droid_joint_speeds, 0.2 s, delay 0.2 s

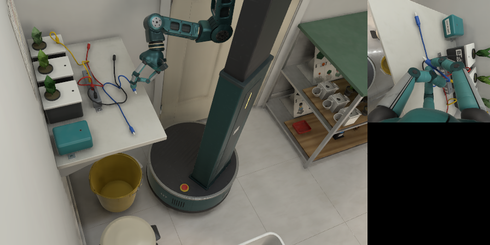R joints -50 -13 119 44 -104 18, 163 322 86, 2 77 -64, 88 29 38, 18, tips 0 27 115, 13 7 152, -9 5 150. Torso joints 811. Base. Camera -451 998 1060, 30 -54 -79, -78 -61 12

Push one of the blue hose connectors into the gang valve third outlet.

[0.65, 0.00, 0.02, -0.55, 0.04, -1.42, 0.98, 0.000, 0.000, 0.000, 0.000, 0.000, 0.000, 0.000, 0.000, 0.000, 0.000, 0.000, 0.000, 0.00]
